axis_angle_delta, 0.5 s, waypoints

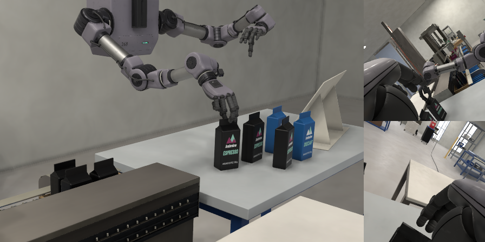R 767 -198 975, 24 8 -97, 93 -29 21, 26, tips 15 26 124, 22 67 125, 5 67 125, -11 40 66, -27 37 59. L 452 331 1154, 15 -55 -82, -21 80 -57, 96, tips 15 12 123, 26 -106 124, 5 -106 125, -16 -106 122, -40 -102 103. Base. Camera 1717 -1472 1354, -65 72 -24, 73 68 3

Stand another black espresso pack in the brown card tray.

right position: 0.0 0.0 -0.7; rotation: -0.03 -0.99 -0.11 0.3; gripper: 1.3; thumb: 0.0 0.3 0.1; index: 0.0 -0.5 0.0; middle: 0.0 -0.6 0.1; ring: 0.0 0.0 0.1; little: 0.0 0.1 0.0
left position: 0.0 0.0 0.0; rotation: 0.81 0.36 -0.47 0.1; thumb: 0.0 0.0 0.0; index: 0.0 0.0 0.0; middle: 0.0 0.1 0.0; ring: 0.0 -0.1 0.0; little: 0.0 0.0 0.0
base: 0.0 0.0 0.0
